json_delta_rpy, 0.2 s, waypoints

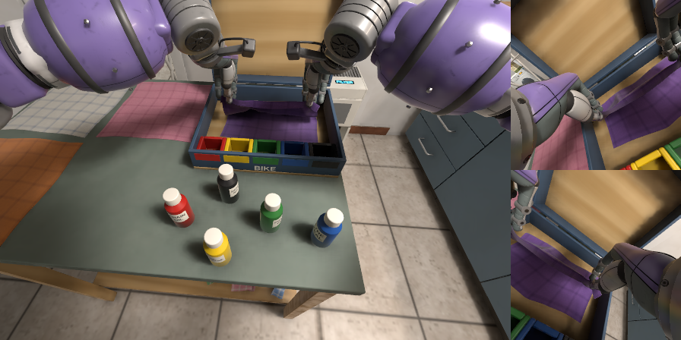R 638 -79 97, 4 0 -100, 100 6 4, 0, tips 14 41 125, 22 54 125, 3 50 126, -13 47 122. L 638 106 97, 4 0 -100, -100 5 -4, 0, tips 14 -38 125, 21 -51 126, 3 -55 125, -13 -47 122. Base. Head 5 52. Camera 190 7 393, 61 5 -79, 9 -100 0

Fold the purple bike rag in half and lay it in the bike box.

{"right": {"position": {"x": -15.8, "y": -0.5, "z": -15.8}, "rotation": {"roll": 0.2, "pitch": -3.5, "yaw": 0.1}, "thumb": {"thumb_x": 2.5, "thumb_y": 17.9, "thumb_z": -6.6}, "index": {"index_x": -1.6, "index_y": -9.5, "index_z": -3.5}, "middle": {"middle_x": 1.3, "middle_y": -7.0, "middle_z": -3.2}, "ring": {"ring_x": 0.0, "ring_y": 0.7, "ring_z": 0.0}}, "left": {"position": {"x": -16.2, "y": -0.4, "z": -17.1}, "rotation": {"roll": -0.1, "pitch": 0.9, "yaw": 0.0}, "thumb": {"thumb_x": 2.1, "thumb_y": -21.3, "thumb_z": -8.4}, "index": {"index_x": -1.0, "index_y": 12.4, "index_z": -4.9}, "middle": {"middle_x": 0.3, "middle_y": 3.6, "middle_z": -1.5}, "ring": {"ring_x": 0.1, "ring_y": -0.1, "ring_z": -0.9}}, "base": {"forward": 0.1, "left": -0.3, "turn_left": 0.0}, "head": {"pan": 0.1, "tilt": 0.0}}
